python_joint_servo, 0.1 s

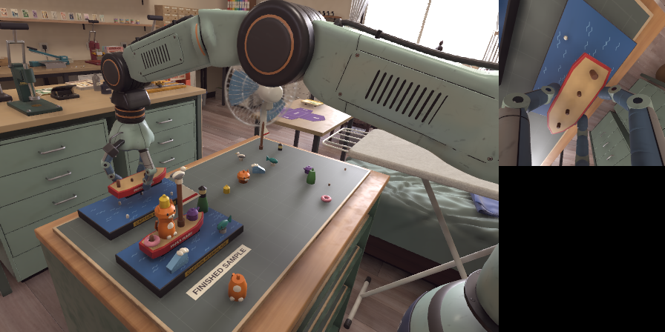R joints -5 64 40 -1 66 4, 713 61 85, 9 0 -100, 100 2 9, 59, tips 0 -45 147, 29 18 145, -29 18 145. Torso joints 313. Base. Camera 136 399 433, 52 -73 -44, -80 -60 6
arm.servo_j([-0.086, 1.118, 0.698, -0.014, 1.147, 0.070])
arm.gripper.move(0.059)
arm.move_thumb(0.000, -0.045, 0.147)
arm.move_index(0.029, 0.018, 0.145)
arm.move_middle(-0.029, 0.018, 0.145)
torso.move(0.313)
base.move(0.000, 0.000, 0.000)

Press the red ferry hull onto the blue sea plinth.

arm.servo_j([-0.112, 1.210, 0.532, -0.016, 1.215, 0.098])
arm.gripper.move(0.044)
arm.move_thumb(0.000, -0.027, 0.143)
arm.move_index(0.027, 0.006, 0.143)
arm.move_middle(-0.027, 0.007, 0.143)
